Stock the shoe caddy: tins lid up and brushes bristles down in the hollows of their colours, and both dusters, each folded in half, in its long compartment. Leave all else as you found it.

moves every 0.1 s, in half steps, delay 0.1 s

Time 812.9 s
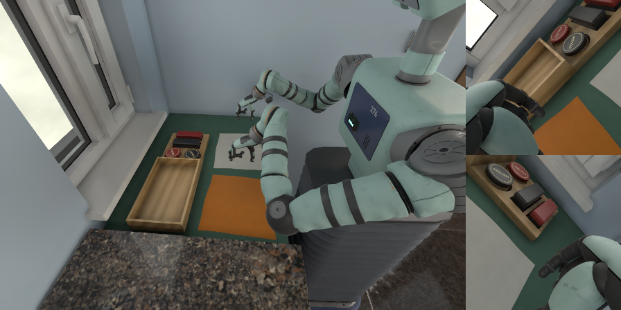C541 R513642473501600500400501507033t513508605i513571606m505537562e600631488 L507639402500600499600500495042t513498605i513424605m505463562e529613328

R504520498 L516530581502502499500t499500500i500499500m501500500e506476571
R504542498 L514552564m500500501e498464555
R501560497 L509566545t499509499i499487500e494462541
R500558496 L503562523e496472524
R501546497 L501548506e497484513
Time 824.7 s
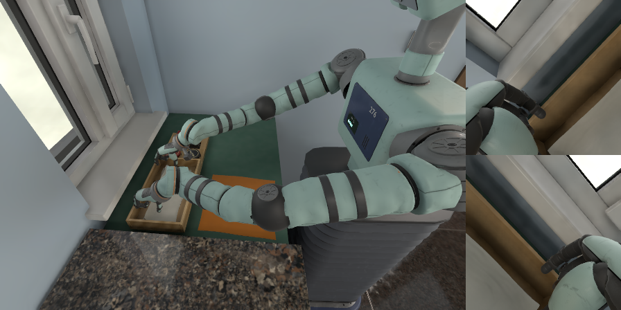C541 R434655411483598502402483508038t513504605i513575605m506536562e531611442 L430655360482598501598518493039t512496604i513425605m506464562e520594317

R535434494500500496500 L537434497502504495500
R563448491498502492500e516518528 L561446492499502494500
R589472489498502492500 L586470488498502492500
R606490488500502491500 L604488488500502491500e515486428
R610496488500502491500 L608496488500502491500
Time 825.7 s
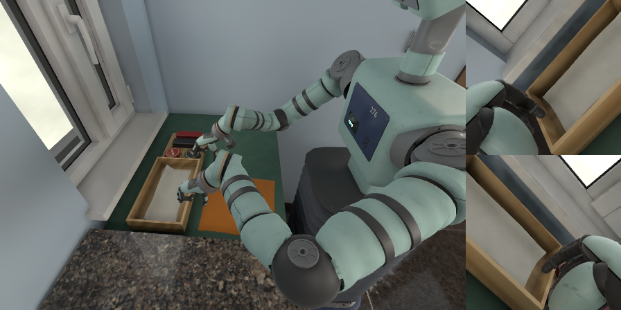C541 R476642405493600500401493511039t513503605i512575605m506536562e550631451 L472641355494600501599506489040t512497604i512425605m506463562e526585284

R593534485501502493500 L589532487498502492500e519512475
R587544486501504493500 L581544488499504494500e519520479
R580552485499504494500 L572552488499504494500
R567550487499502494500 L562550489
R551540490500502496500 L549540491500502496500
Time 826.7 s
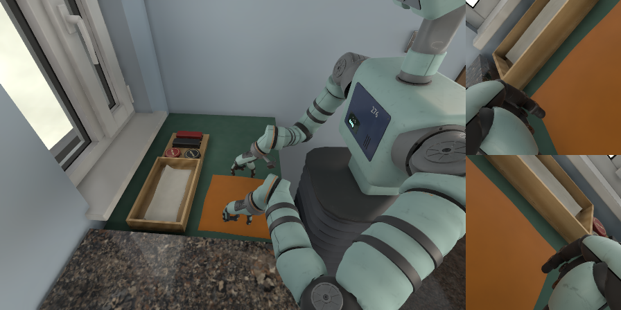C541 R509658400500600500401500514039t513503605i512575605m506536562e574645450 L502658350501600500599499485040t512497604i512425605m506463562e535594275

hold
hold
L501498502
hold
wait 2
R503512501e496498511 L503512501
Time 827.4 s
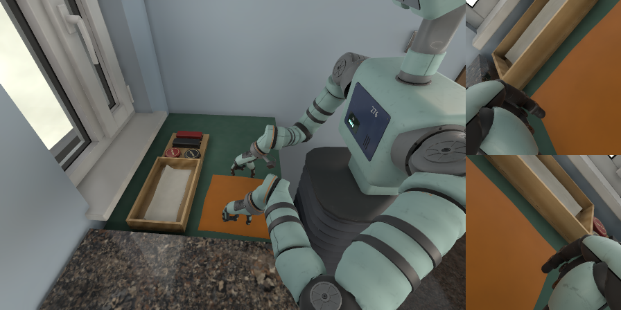C541 R509658400500600500401500514039t513503605i512575605m506536562e574645450 L502658350501600500599499485040t512497604i512425605m506463562e534594275

R503528501e498496519 L502528504498500501500
R503532501499500498500e500496518 L502532504
R501530502e500496513 L501530502
R503522501e500498509 L501522502
R503512501e499498507 L503512501
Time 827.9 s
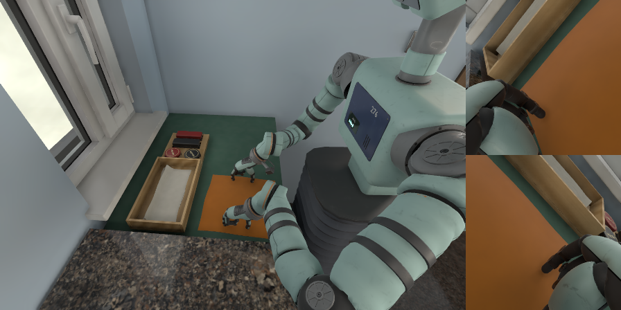C541 R509666400501600500401501514039t513503605i512575605m506536562e574644454 L502666350501600500599499485040t512497604i512425605m506463562e535598276

R503510501 L502508499
R501512502 L502510499
R501514502 Li501501500
Ri501499501
Lt501500500i501502500
Ri501498501 Lt501500501
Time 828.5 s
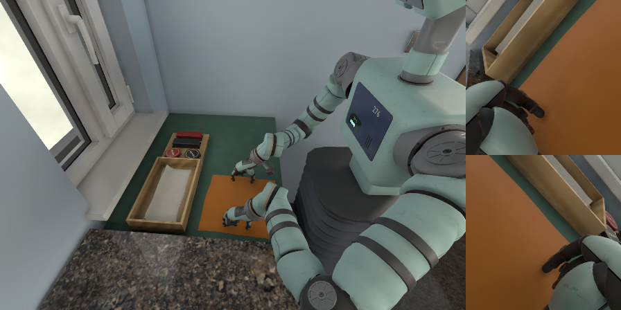C541 R509666400501600499401501514039t513504605i512576605m506536562e574644455 L502667351500600500599500485040t512496604i512424605m506463562e535600277

Rt500501499i501496500 Lt501496501i501505501
Rt500507500i500491500 Lt501490501i501510501
Rt500511500i500488500 Lt501489500i501514500
Rt500513500i500487500 Lt501493500i501513500
Rt500507500i501492500 Lt501488500i501514500m500500499
Rt501521499i502478499m500500498 Lt502472496i503528496m500500497
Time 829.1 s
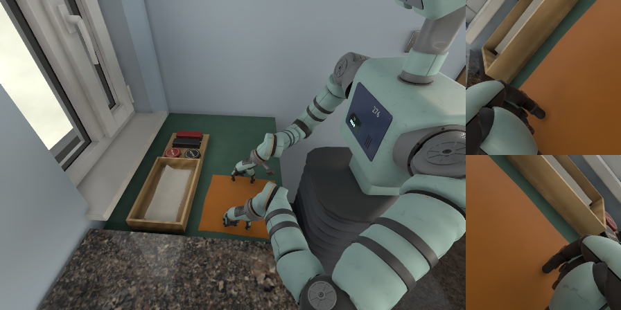C541 R509667400500600499401500514039t512504604i512576605m506536562e574644455 L502667351500600500599500485039t512496604i512426605m506463562e535599277

Rt503535493i504464493m500500497 Lt503460491i504539491
Rt503541491i504459491 Lt503461489i504538489m500500497
R501514502t504538488i505462488m500500497 Lt505462487i504528488m500500497
Rt503529488i505474488m500500497 Lt504475489i503514493
Ri503484493 Lt503478491i502512495m500500497
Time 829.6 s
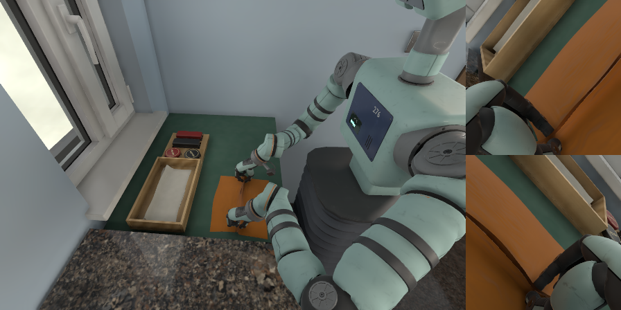C541 R510667400501600500401501514000t514531600i515544600m506536559e574644455 L503667350501600500599499485000t513471601i515458599m506463558e535600277

Rt502518493i502487495m500500497 Lt503482494i502510497
Rt502515495i502489497 Lt502487496i501506499m500500497
Rt501511497i501493498m500500497 Lt501491498i499502500
Rt500507499i499495499 Lt500494499i497500501m500500498
Rt500503500i498497500m500500498 L497508499t500496500i498498501m500499498
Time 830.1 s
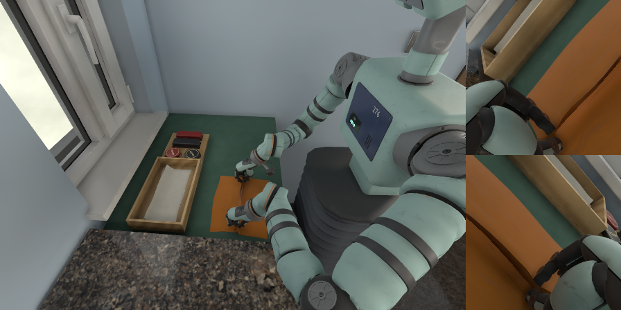C541 R509667400501600499401501514000t514533601i516545602m506537555e574644455 L502667351501600500599499485000t513470602i516456602m506463554e535600277

Rt500501501i498499500m500501498 Lt501498500i499499501
Ri499499500 Li499499501m500499500
Rt501503500i500497499 Lt501496500i500501500m500500502
Rt502506499i501494499 Lt501492498i501505498m500500501
Ri501494498 Lt501490498i501506498
Lt501490497m500500499
Rt501507498i500493497
R499508503 L495506498i501507497
R499506503i501493498 L496504497t501490497
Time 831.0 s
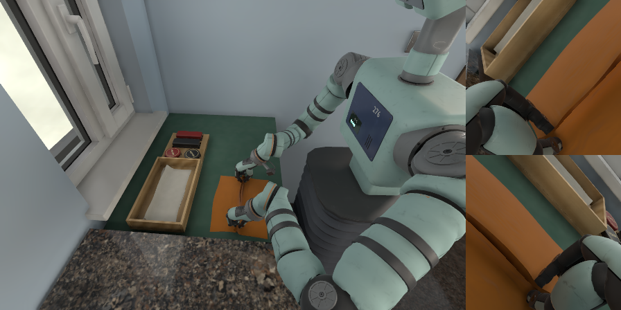C541 R509667400501600499401501514000t512533602i514546603m506538552e574644455 L503667351501600500599499485000t513469603i515455603m506462553e535600277

R497500504 L497500499
R499494503 L497492499
R501482502i501492497 L497480499
R501470502t502508498 L500468500
R503462501 L504462500i501508497
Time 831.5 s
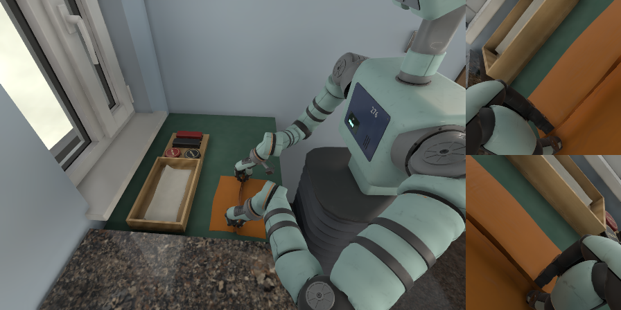C541 R509665400501600499401502514000t512533602i514546604m506537552e575644454 L502665350501600500599499485000t513468603i515455603m506462553e535599276

R504464500 L504464500e492476497
R503472501i501491497 L503472501
R501482502 L501480502t501490497
R501490502t502509497
hold
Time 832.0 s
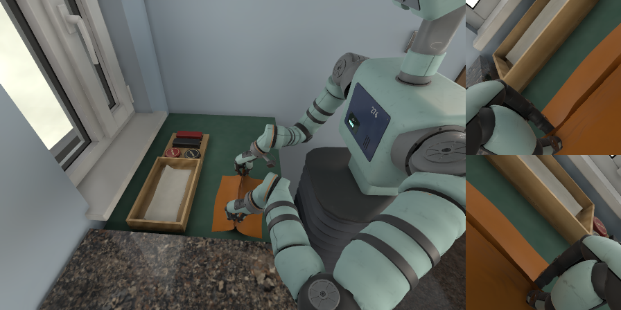C541 R509658400501600500401501514000t512533603i514546604m506537552e574645449 L502657350501600500599499485000t513468603i515455604m506462553e534594275

hold
R498478501e488496495 L498478501i501509497
R495456503e474490493 L495454503
R488436504i502490496e456482493 L490436503t501490496
R482424504501500502500e443476493 L484424504501500502500t501489496
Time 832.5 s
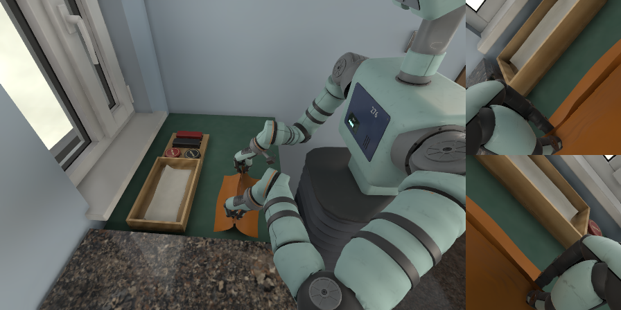C541 R508653400501600500401501514000t512533603i514546604m506537552e572644448 L501653351501600500599499485000t513468604i514455604m506462553e533590275

R470424508501498502500e440472492 L474424506499498503500i501509496
R456432511501498502500e439466499 L461432511499496503500
R438456515500496504500e437458522 L445456514502496504500
R425480520501496506500e443454542 L433480518502496504500
R421492521501496506500e450454543 L428492518500496504500
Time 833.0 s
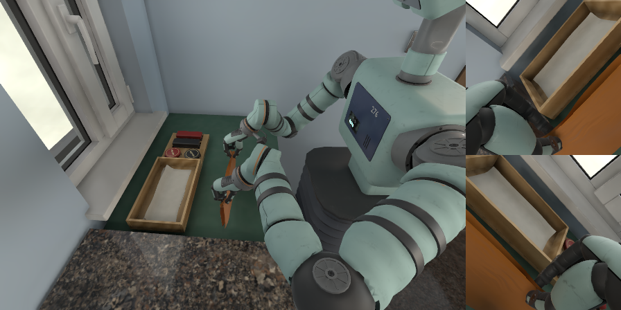C541 R497636402499600500401499512000t513533603i514546604m506537552e555635449 L491635353498600500599502488000t513468604i514455604m506462553e529580277

R420496520499496507500e458454537 L426494517499496507500
R421500517499496507500e465458529 L428500516501496506500
R427504514501496506500 L430504512501496506500
R430508512501498506500 L433508509501498506500
R433510509499500507500 L436510507501500506500
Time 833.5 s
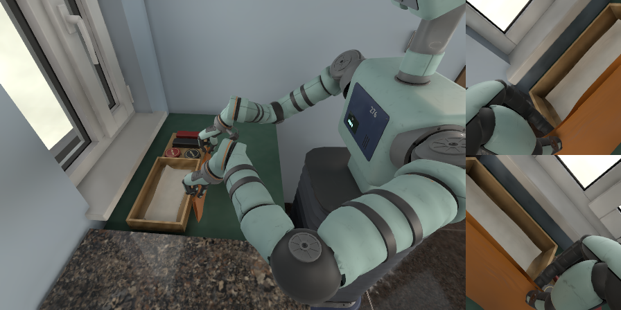C541 R475635407495600501401495509000t513533603i514546604m506537552e544624457 L470635357495600500600505492000t513468604i514455604m506462553e524581286

R435512508499500507500 L437514504501500506500
R438516506501500506500 L437516504500500509500
R443522506501500506500 L444520504
R447528506499498507500 L448524504501500506500
R453530505500498509500 L453530504501500506500
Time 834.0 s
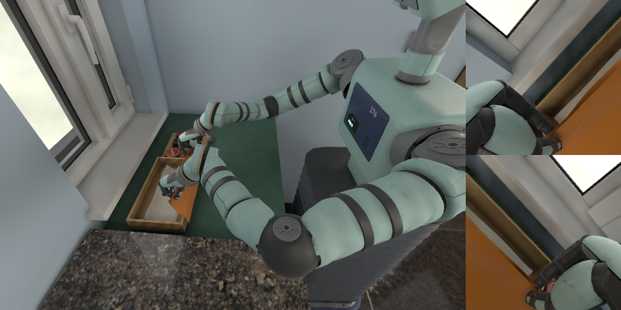C541 R456640409491600501401491509000t513533603i514546604m506537552e538617455 L452640359491600501599509492000t513468604i514455604m506462553e521586295

R460534504 L459534503501500506500
R461536506501500506500 L463536503501500506500
R462538505501500506500 L463536503499500507500
R463538503501500506500 L462536504499500507500
R464536504501500506500 L463536503
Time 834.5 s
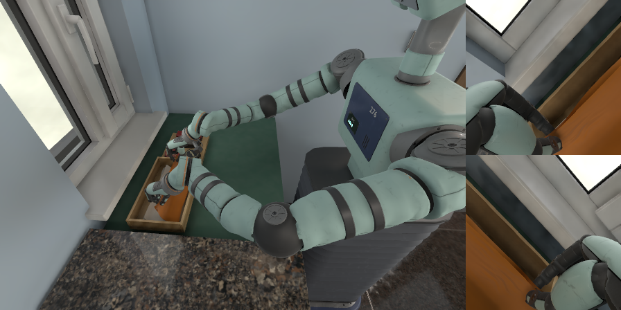C541 R444649410486599501401486508000t513533603i514546604m506537552e534614450 L440649360486599501599514492000t513468604i514455604m506462553e520592306

R467532505 L468532503500500504500
R473528504500500504500 L474526502501500506500
R486516503 L487516500
hold
hold
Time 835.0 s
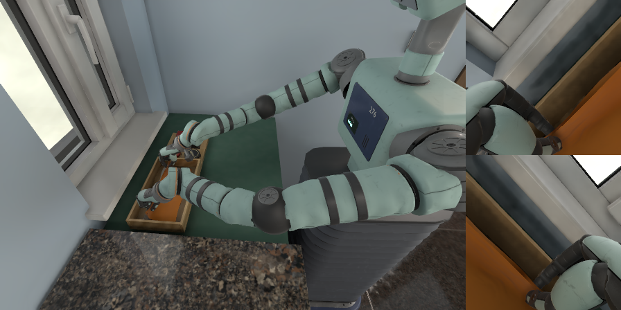C541 R435658411483599501402483509000t513533603i514546604m506537552e531611444 L431658361483598502598517492000t513468604i514455604m506462553e520596318

hold
hold
hold
R502496499t501506498i500494498m500500501 L502496499t501492497i501506498
R500494500t500492501i499508501m500498503 L500494500t500506501i499492502m500501504
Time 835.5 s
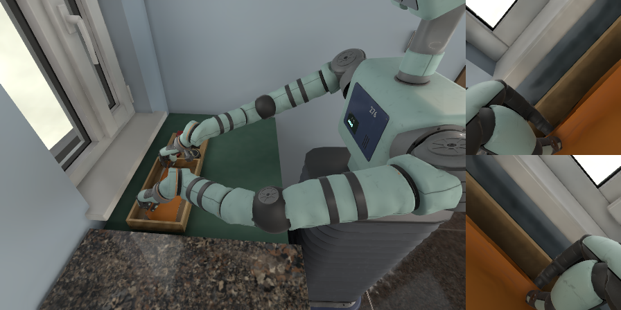C541 R435658411483598501402483509000t513533603i514546604m506537552e531611444 L431658361482598502598518492000t513468604i514455604m506462553e520596318

R498492501t500476502i498523502m500499506 L500492500t500522501i498476502m500501508
R498490501t500471501i498528501m500500508 L500490500t500528501i498471501m500500506
R500484500i499522500 L502482499i500477500m500500503
R502472499i500511499m500500505 L502470499m499500503
R504454500 L504454500e492474488
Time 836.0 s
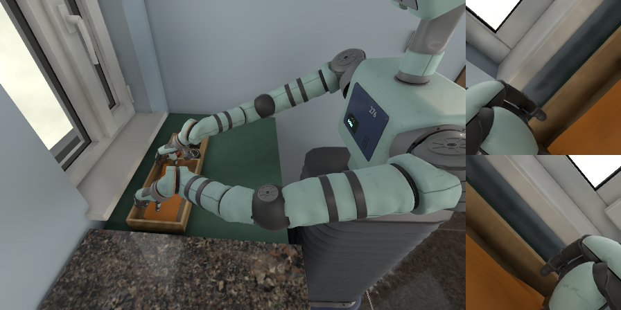C541 R434655411483598501402483509035t512506605i512573606m506537561e530610443 L430655361482598502598518492036t513494605i512427606m506463560e520595318

R509442500 L511442499e490466476
R526438498501498497500e499492525 L528438497498500496500m500500501
R548442494502498495500e505502533 L548444494498500492500
R570454492501498493500 L570454492
R583468492 L585466491499500494500
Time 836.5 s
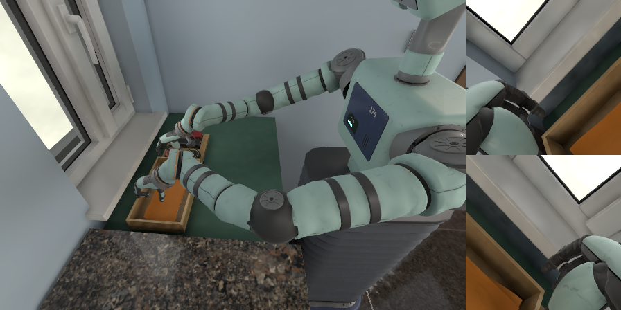C541 R441641410485599502401485508039t512504604i512575605m506536563e531609450 L437641360485599501599515492040t513497605i513425606m505464562e519587308

R592474492500500496500 L592472492499500494500
R595478493499500494500 L595476493499500494500
R595480493499500494500 L595480493501500493500e514484453
R595480493501500493500 L595480493501500493500e514480457
R595480493501500493500 L597478492499500494500
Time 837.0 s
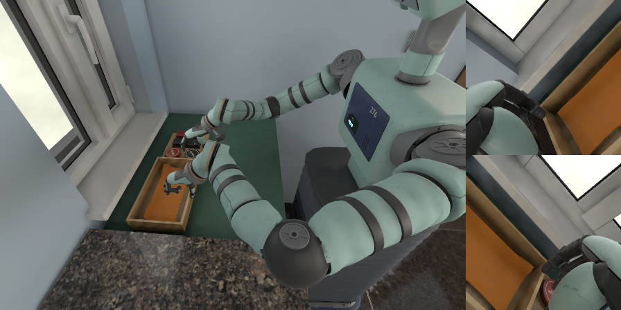C541 R466635408488599501401488507039t512503604i512575605m506536563e540620457 L462635358489599501599511492040t513497605i513425606m505464562e523583290

R595480493501500493500e530532496 L597480492498500492500
R594480491499502494500e530532489 L593480494
R589480491499500494500e530534479 L589480494499500494500
R571484494e526530476 L572484496499500494500
R547490496502500495500e517522476 L548490498
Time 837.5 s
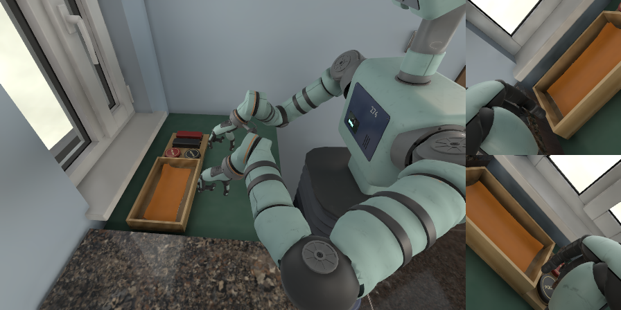C541 R491630406493600500401493507039t512503604i512575605m506536563e550629456 L487629356493600500599507492040t513497605i513425606m505464562e527578281

R526494498 L524494499
hold
L503498501
hold
hold
